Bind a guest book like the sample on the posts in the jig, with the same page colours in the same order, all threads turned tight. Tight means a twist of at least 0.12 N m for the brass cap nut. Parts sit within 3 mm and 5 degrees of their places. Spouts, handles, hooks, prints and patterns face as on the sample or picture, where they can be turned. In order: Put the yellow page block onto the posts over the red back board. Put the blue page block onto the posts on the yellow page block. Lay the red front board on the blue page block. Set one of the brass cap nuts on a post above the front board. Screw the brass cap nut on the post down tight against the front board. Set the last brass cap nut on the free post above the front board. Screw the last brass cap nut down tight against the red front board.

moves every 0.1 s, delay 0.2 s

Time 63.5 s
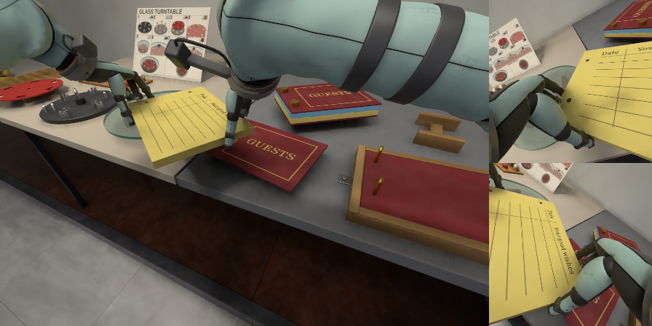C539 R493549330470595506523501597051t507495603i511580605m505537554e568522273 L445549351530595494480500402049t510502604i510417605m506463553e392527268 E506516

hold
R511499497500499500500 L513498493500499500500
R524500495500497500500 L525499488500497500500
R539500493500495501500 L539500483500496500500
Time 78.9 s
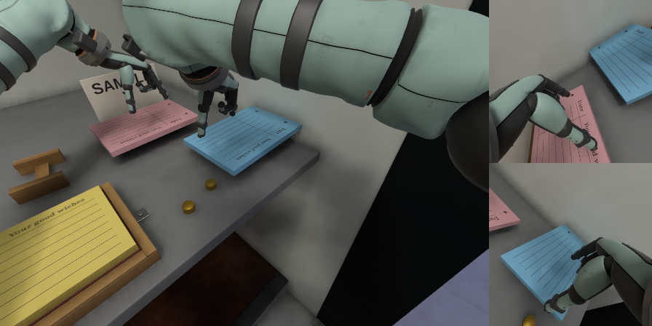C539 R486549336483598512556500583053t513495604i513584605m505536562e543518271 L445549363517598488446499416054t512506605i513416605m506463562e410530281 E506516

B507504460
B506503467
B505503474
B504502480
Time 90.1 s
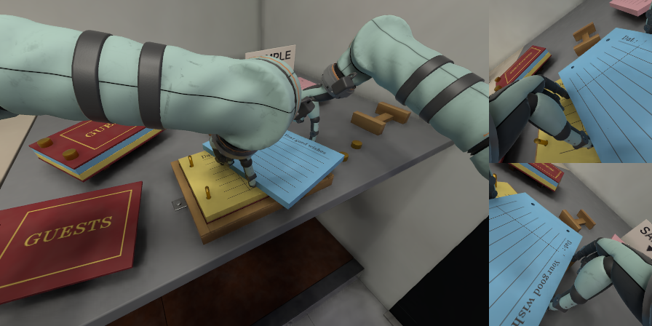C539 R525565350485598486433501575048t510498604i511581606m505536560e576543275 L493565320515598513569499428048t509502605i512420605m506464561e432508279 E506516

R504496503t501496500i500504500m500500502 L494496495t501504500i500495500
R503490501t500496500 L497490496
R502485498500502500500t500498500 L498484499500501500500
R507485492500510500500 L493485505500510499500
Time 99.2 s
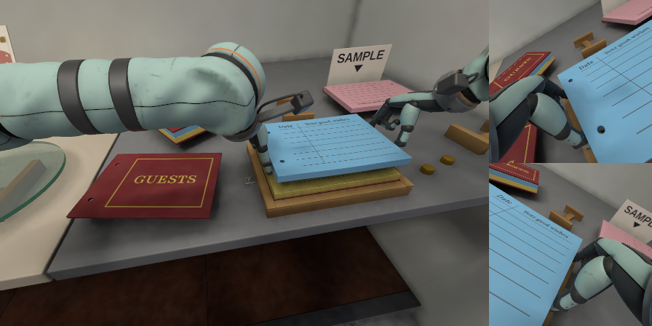C539 R564563338466594494486502599048t508498604i510581606m505536561e612538251 L506563328533594505517499401049t509502605i510418606m505464561e423521283 E506516

hold
hold
R495496495500499500500 L500499494500499500500
R494495492 L499499490
R494495493 L500498492500499500500
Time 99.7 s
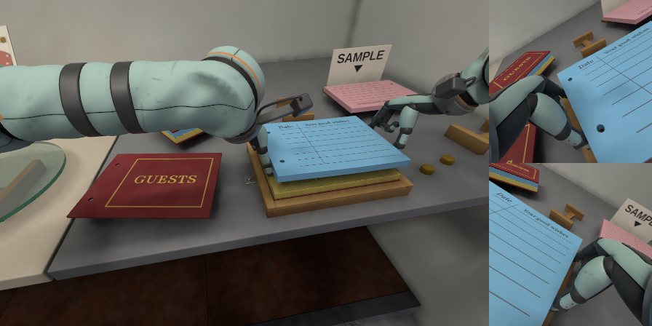C539 R564564338466594494485502599048t509498604i510581606m505536561e612539251 L506563328533594505517499401050t509503605i511417606m505464561e423522284 E506516

R495496495
R496498497 L500500498
R496501498 L501502499
L501502499
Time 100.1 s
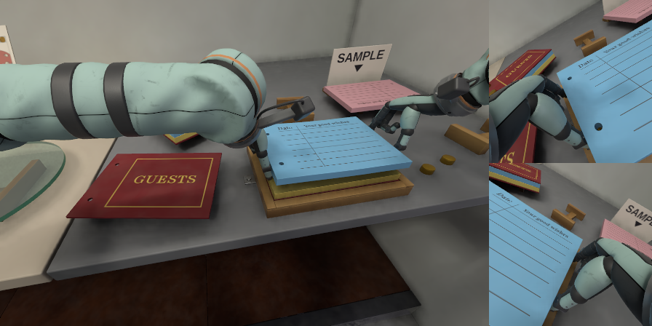C539 R564564336466594493485502599047t509499605i510581606m505536561e613538250 L506563326533594505519499402050t508503605i511417605m505464561e422521283 E506516

hold
hold
hold
R496493498501499500500 L501496499
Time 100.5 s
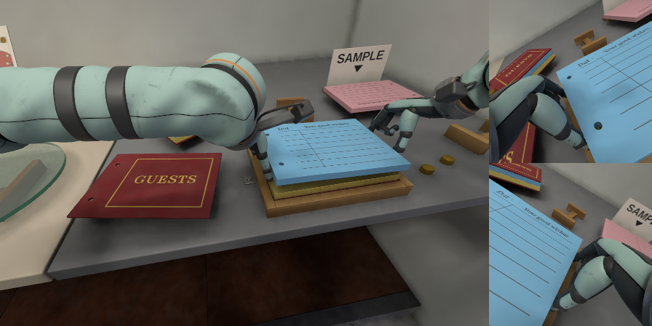C539 R564565336466594493485502599048t509499605i510581606m505536561e613539250 L506564326533594505519499402051t509503604i511417605m505464561e422521283 E506516

R496490498 L501492499
R496488498 L501490499
R496488498 L501489499
R496491497
L501495499
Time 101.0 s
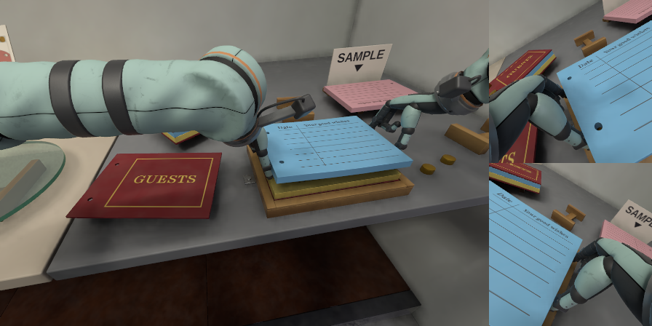C539 R564562336467594493485502599048t509498605i510581606m505536561e613537250 L506562325533594505519499402050t509503604i511417605m505464561e422520282 E506516

R496496498
hold
R497496499
R498495501501499499500 L502498502501500499500
R498494503501499498500 L503500505502500497500
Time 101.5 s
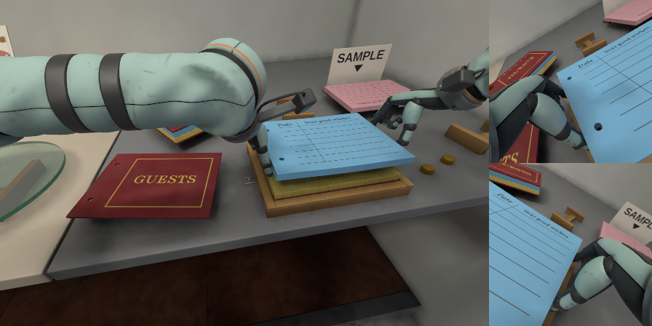C539 R564561336467594493485502599048t509498605i510581606m505536561e613537250 L506561326533594505519499402050t508503604i511417605m505464561e422519282 E506516

R498495502501499498500
R497497500 L501499500
R497499498 L501500499
R497502498 L501502499
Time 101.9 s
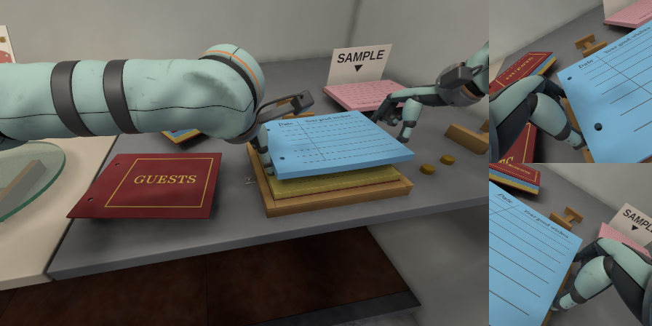C539 R564560338469595494484501599048t509498605i510581606m505536561e612537251 L507562327536593507519500402050t508503604i511417606m505464561e422521283 E506516

R497502499 L501502500
R497500499 L501501501
R496498499 L500499500
R495497498
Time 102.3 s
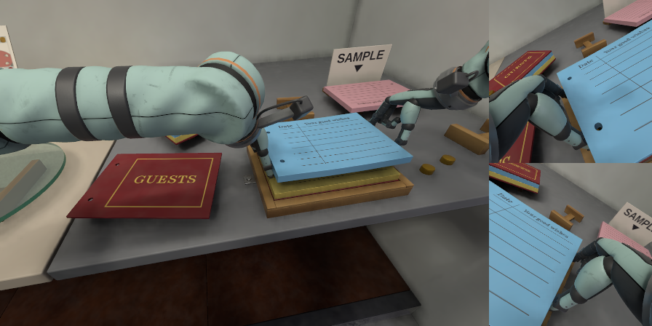C539 R564562338469595494484501599048t509498605i510581606m505536561e612537251 L507564327536593507519500402050t508503604i511417606m505464561e422522283 E506516

R495497497 L500498498
R496497496
R497497496 L501498498
R498497497 L502498498
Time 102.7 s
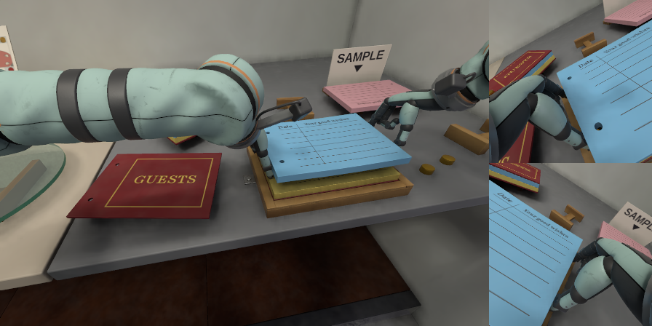C539 R564562338469595494484501599048t509498605i510581606m505536561e612538252 L506564327536593507519500402051t509504604i511417606m505464561e422522283 E506516

R498496498 L502498499
R498496499 L502498500
R497497500
R496497500 L501498501
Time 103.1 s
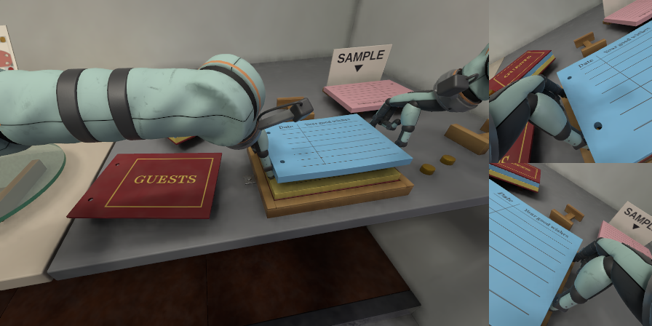C539 R565563338469595494485501599048t509498605i510581606m505536561e612538251 L507564327536593507519500402051t509503604i511417605m505464561e422522283 E506516

R496499498 L500500500
R496500497 L500501498
hold
L501501499
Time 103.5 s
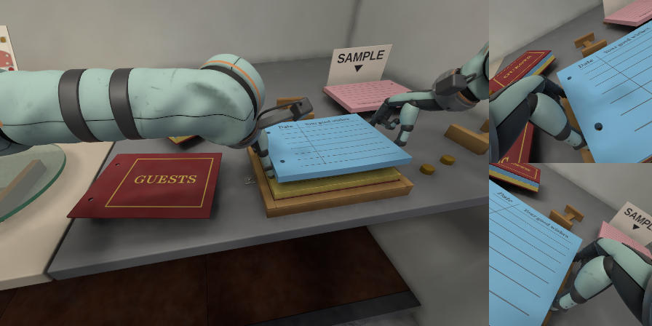C539 R565563338469595494484501599048t509498605i511581606m505536561e612538252 L507564328536593507519500402051t509504604i511417606m505464561e422522284 E506516

hold
hold
R495496494 L500499495
R494496491 L499498491
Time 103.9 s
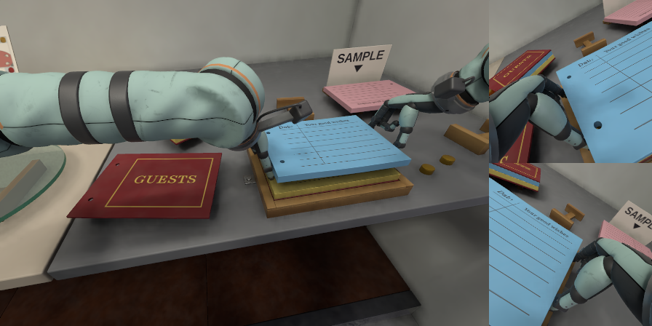C539 R564564338469595494484501599048t509498605i511581606m505536561e612538252 L507565327536593507519500402051t510504604i511417605m505464561e422522284 E506516

L499498492
hold
R496498497 L501501498
R496501498 L501503499
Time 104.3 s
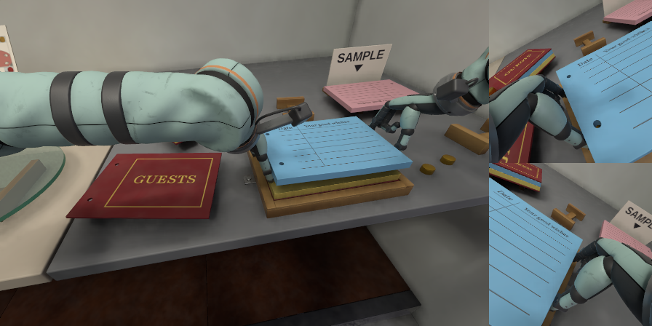C539 R564563336469595494485501599048t509498605i510581606m505536561e613538250 L506565325536593507519500402051t510503605i511416605m505464561e421522283 E506516

hold
hold
hold
R497493498 L501496499
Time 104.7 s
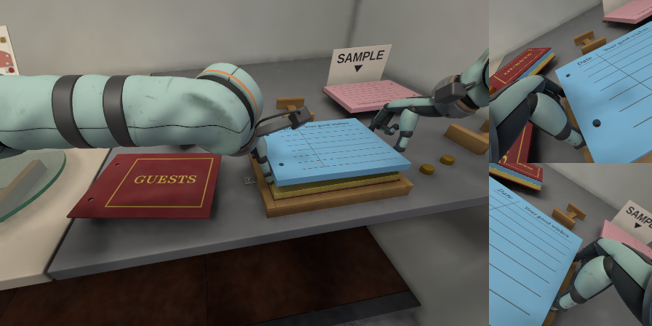C539 R564564336469595494484501599048t509498605i511581606m505536561e613538250 L506566325536593507519500402051t510504604i511417605m505464561e421522283 E506516

R497489498 L501492499
R496487498 L501489499
R496487497 L501488498
R496491497 L501491498
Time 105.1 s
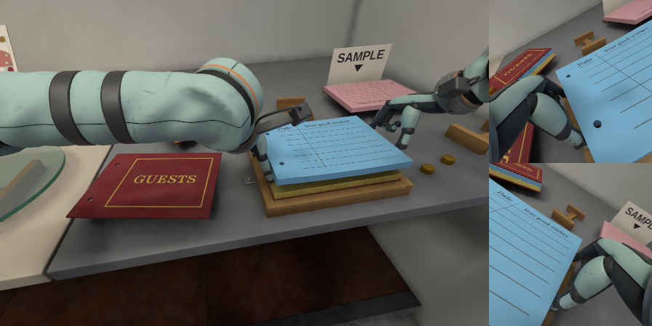C539 R564562336469595494484501599048t509498605i511581606m505536561e613538250 L506564325536593506519500402051t510504604i511417606m505464561e421522283 E506516

hold
hold
hold
R498496501501499499500 L502499503500500499500
R499496504501499498500 L503500506500500498500
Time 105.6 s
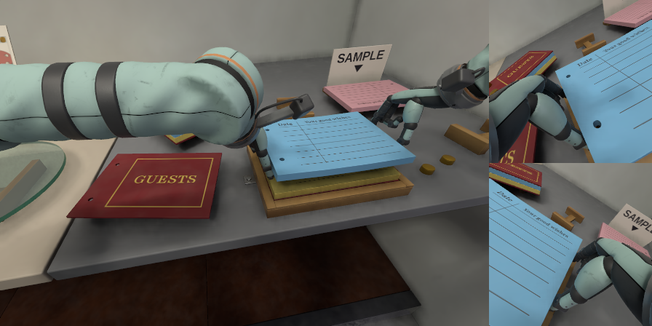C539 R564560336469595494484501599048t509498605i511581606m505536561e613537250 L506562325536593507519500402051t509504604i511417606m505464561e421520283 E506516

L503500505
R497497500t503500500
R497499498 L501500499
R497502498 L501503499
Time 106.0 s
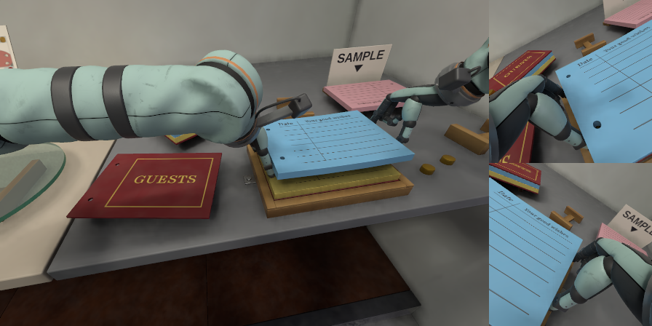C539 R564560337471596494484501599048t509498605i510581606m505536561e612537251 L507563327537593506519499402051t509504604i511417606m505464561e422522283 E506516

R497502499 L501503500
R497501500 L501501501
R496499499 L500498500
R495497497 L499498498
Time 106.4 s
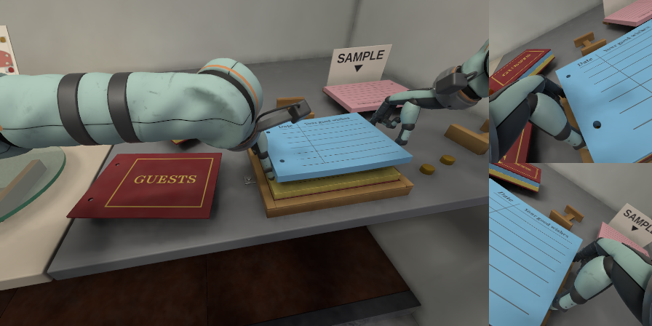C539 R565562338471596495484501599047t510499604i510581606m505536561e612537252 L507565327537593506519499402051t509504604i511417606m505464561e421523284 E506516

R495497496e498497502 L500498497
R496497496
R498496496 L502497497
R499496497 L503496498
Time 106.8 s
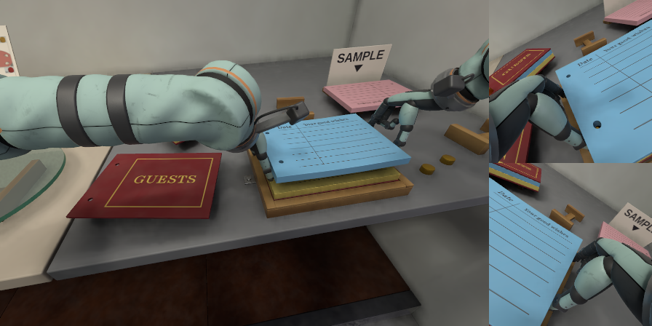C539 R564563337471596495484501599047t509499604i510581606m505536561e612536251 L506565327537593506519499402051t509504604i511417606m505464561e421523283 E506516

R499496498 L504497499
R499496499 L503497500
R498496500 L502497501
R497497500 L501497501
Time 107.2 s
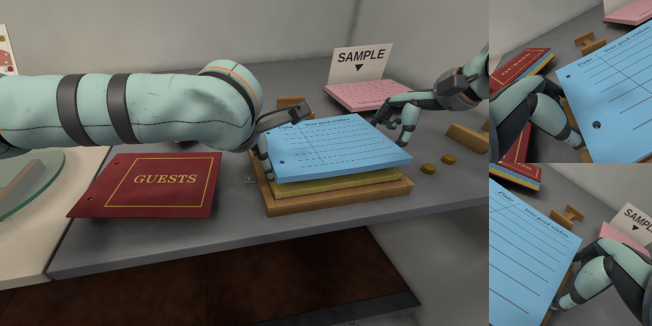C539 R565562337471596495484501599047t510499604i511581606m505536561e613536251 L507565327537593506519499402051t509504604i511417605m505464561e422523283 E506516

R497499499 L501499499
R497501497 L501500498
hold
L502499499
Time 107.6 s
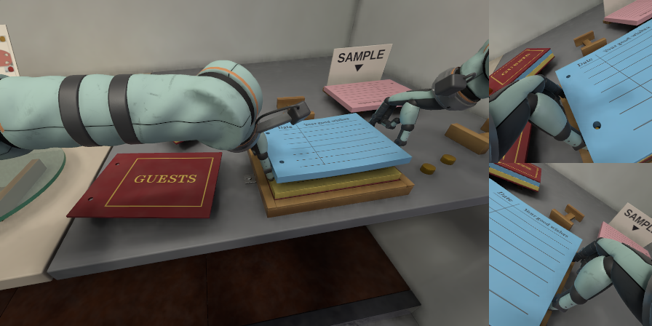C539 R564563338471596495484501599047t510499604i511581606m505536561e612537251 L507566327537593507519499402051t509504604i510418606m505464561e421523284 E506516

hold
hold
R497496496 L501498495
R496496493500499500500 L501498492
L501498494501500500500
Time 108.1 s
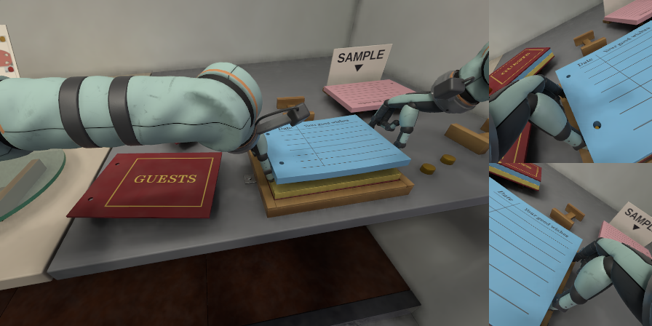C539 R564563338471596495484501599047t510499604i511581606m505536561e612537251 L507566327537592506519499402051t509504604i511417606m505464561e421523284 E506516

hold
R497498496 L502501496
R497500496 L502503496
hold
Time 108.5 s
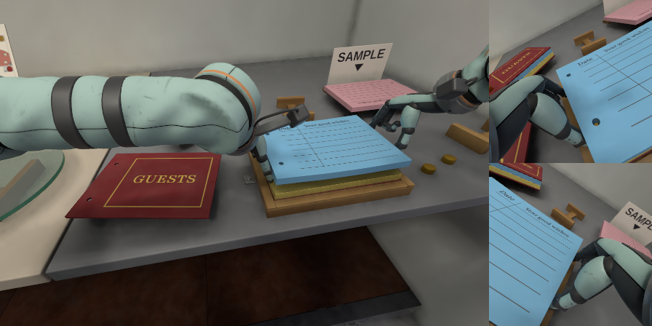C539 R564563336471596494484501599047t510500605i510582606m505536561e613536250 L506566325538592506519499402049t510501605i511416605m505464561e420523283 E506516

R497498498
hold
hold
R496493497 L502499497
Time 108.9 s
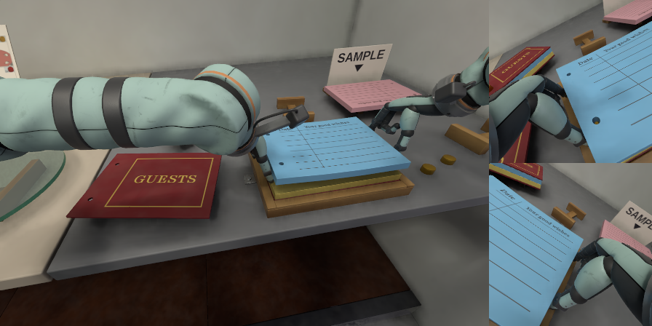C539 R564564336471596494484501599047t510500605i510583605m505536561e613537250 L506566325538592506519499402048t511500605i512416605m505464561e420523283 E506516

R496488497 L502494497
R497486497 L502490497
R497486497 L502488497
R496489497 L501490497
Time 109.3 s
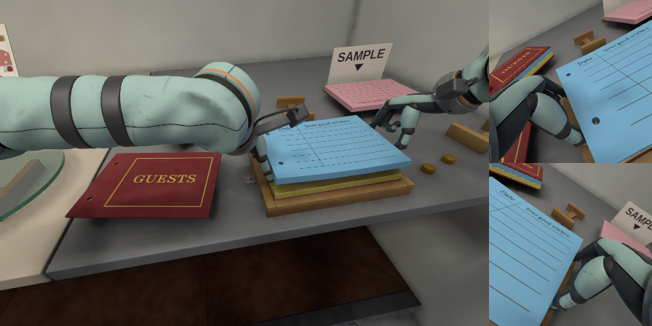C539 R564563336471596494484501599047t510500605i510583605m505536561e613536250 L506565325538592506519499402048t510500605i512416605m505464561e420523283 E506516

L501493498
hold
hold
hold
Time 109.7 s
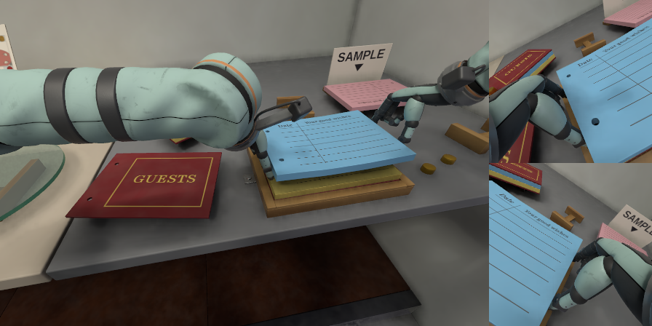C539 R564560336471596494484501599047t510499605i510582606m505536561e612535250 L506563325537592507519499402048t509501605i511417606m505464561e421522283 E506516

R497499499500499501500 L502497499500499501500
R498500501500498502500 L502497500
R498501500 L502499500
R497501499 L501500500
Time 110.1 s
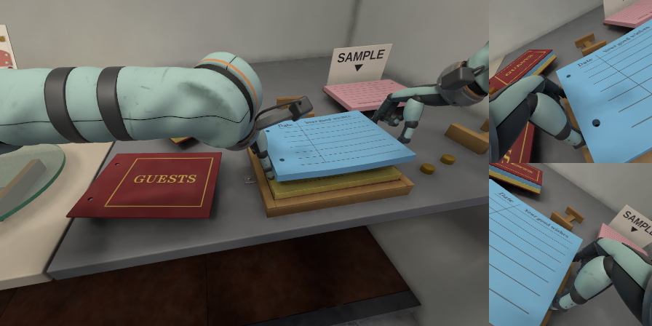C539 R564560336471596494484501599047t510499604i510582606m505536561e612536251 L506563325537593507520499402049t509502605i511418606m505464561e421521283 E506516

R496500499 L501500500
R496499499 L501499501
R496498499 L500498500
R495498497 L499498499
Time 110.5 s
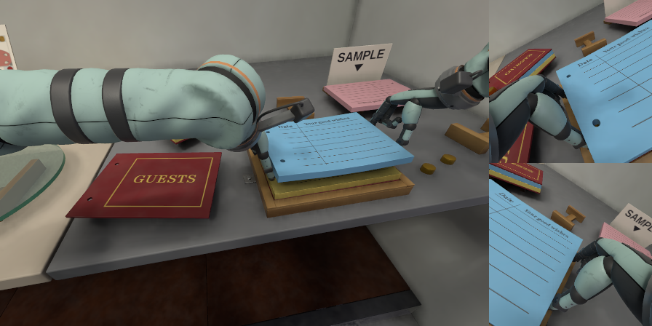C539 R564562337470595494483501598047t510499604i510582606m505536561e612537251 L507564325537593507520499402049t509502605i511418606m505464561e422522283 E506516

R495497495 L499497497
R496496495 L501497496
R498496496 L503497497
R499497497 L504497498
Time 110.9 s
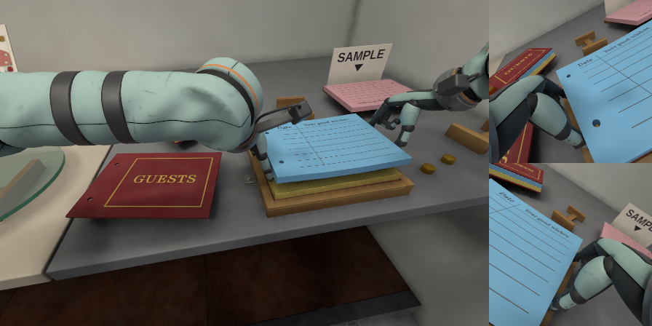C539 R564562337470595494483501598047t510499604i510582606m505536561e612537251 L506564325537593507520499402049t509503605i511418606m505464561e421522283 E506516

R499497499 L504497500
R499497500 L503497501
R496497501 L501497502
L499497502
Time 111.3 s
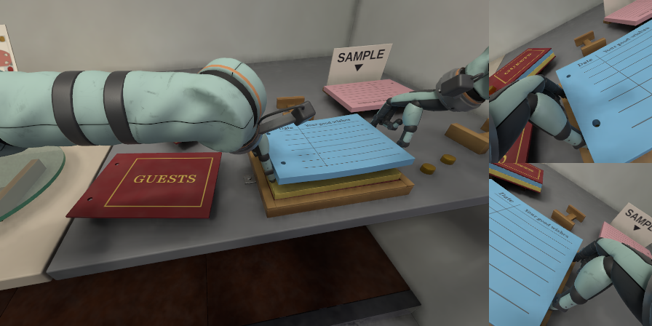C539 R565562336470595494483501598047t510499604i510582606m505536561e613537250 L507564325537593507520499402049t509503605i511418606m505464561e422522283 E506516

R495498498 L499499500
R495500496 L500500497
hold
hold
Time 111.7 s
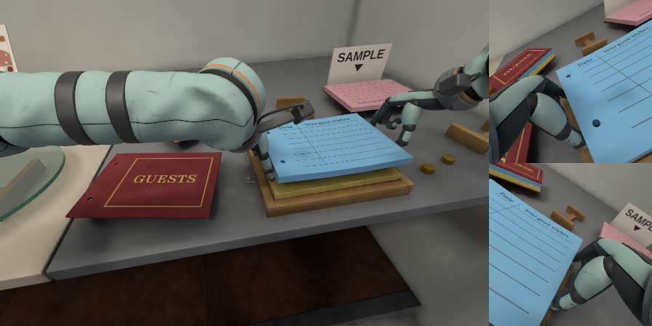C539 R564562337470595494483501598047t510499604i510582606m505536561e612537251 L507565326537593507520500402049t509503605i511418606m505464561e422522283 E506516

L501499499
hold
L501499498
R496497496 L500498497
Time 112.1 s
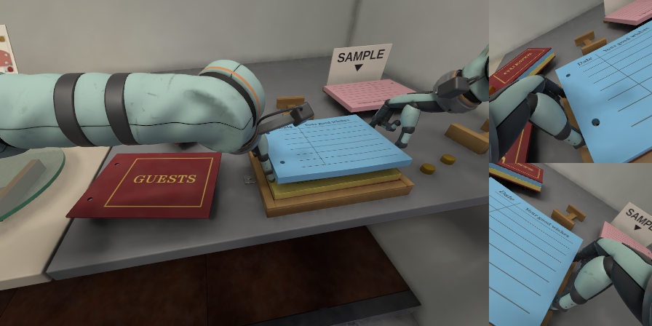C539 R564563337470595494483501599047t510499604i510582606m505536561e613537251 L507565325537593507520500402049t509502605i511417606m505464561e421522283 E506516

R495497494 L499498495
R495496495 L500498496501500501500
hold
R496499497 L501500498500500500500
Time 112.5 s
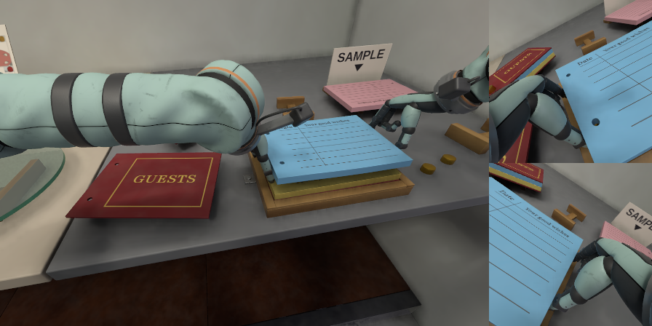C539 R564563336470595494483501599047t510499604i510582606m505536561e613537250 L506565325537593507520499402049t509502605i511417606m505464561e421522283 E506516

R496502497 L501503498
hold
hold
hold
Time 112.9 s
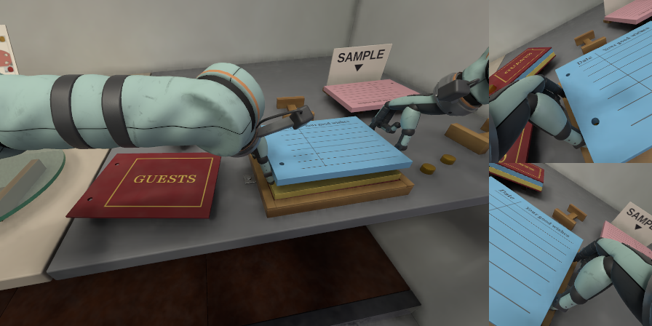C539 R564564336470595494483501599047t510499604i510582606m505536561e613537250 L506566324536593507520500402050t509503605i512417606m505464561e421522283 E506516

R498503499 L499506499
R500508499 L497511499
R500506499 L498511498
Rt502500500i502502500
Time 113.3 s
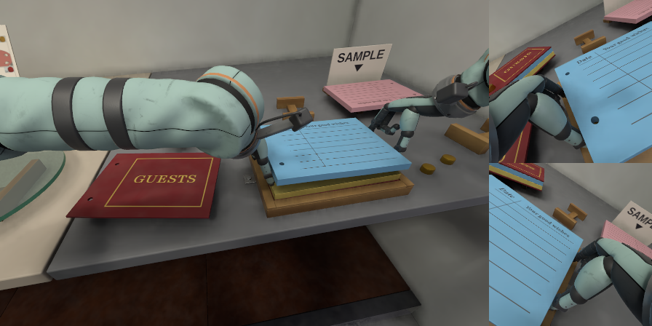C539 R564565336470595494483501599047t510499605i510582606m505536561e613538250 L506566325537593507520500402050t511503605i512417606m505464561e421523284 E506516

hold
hold
L502503503502501503500e506498501
L502497505502503505500
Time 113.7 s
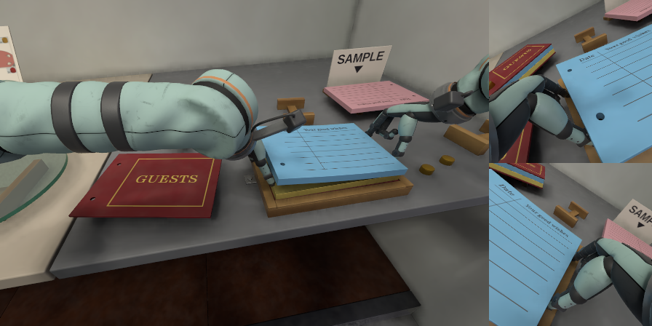C539 R565567337470595494482501598048t512499604i512583606m505536561e614539251 L505567325538593505519498402050t516503605i513417606m505464561e420524284 E506516

L501491504
R498499499501500500500 L501487501
R498498498500502502500 L502487500
R497496497500503503500 L503489499
